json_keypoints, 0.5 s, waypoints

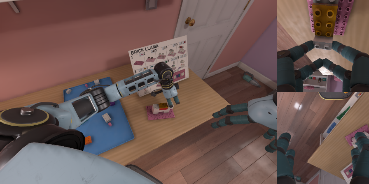R 360 -160 320, 0 0 -100, 0 100 0, 112, tips 19 -66 131, 19 66 131, -19 66 131, -19 -66 131. L 524 40 97, 8 -38 -92, 81 57 -16, 25, tips 18 20 129, 19 -21 130, -19 -5 125, -19 5 125. Base. Camera 119 36 643, 54 30 -79, 48 -88 0
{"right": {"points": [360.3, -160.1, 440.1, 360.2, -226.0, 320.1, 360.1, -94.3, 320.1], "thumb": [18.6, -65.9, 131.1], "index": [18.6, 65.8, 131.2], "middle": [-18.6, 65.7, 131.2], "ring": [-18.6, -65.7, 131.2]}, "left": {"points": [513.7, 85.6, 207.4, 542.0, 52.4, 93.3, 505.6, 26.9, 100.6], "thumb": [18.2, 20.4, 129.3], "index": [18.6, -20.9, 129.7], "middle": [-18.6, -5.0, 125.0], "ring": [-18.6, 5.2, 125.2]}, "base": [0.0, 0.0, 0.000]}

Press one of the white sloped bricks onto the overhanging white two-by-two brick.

{"right": {"points": [360.4, -160.0, 440.0, 360.3, -225.9, 320.1, 360.2, -94.2, 320.0], "index": [18.6, 65.7, 131.2]}, "left": {"points": [514.3, 84.1, 197.8, 536.3, 46.6, 85.0, 512.1, 29.6, 89.9], "thumb": [18.3, -4.5, 118.4], "index": [18.6, 16.3, 109.2], "middle": [-18.6, 14.8, 112.0], "ring": [-18.6, -14.8, 112.1]}}
